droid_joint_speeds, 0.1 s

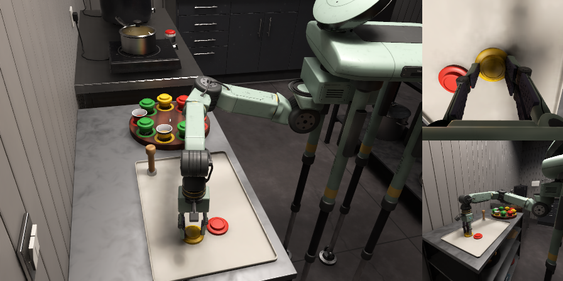R joints 1 104 -93 91 -76 87 0, 612 388 833, 0 0 -100, 100 0 0, 45. Torso joints 584. Base. Camera 626 1120 1657, -6 -82 -57, -100 4 5

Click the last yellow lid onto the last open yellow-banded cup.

[0.00, 0.00, 0.00, 0.00, 0.00, 0.00, 0.00, 0.67, 0.000, 0.000, 0.000, 0.00]
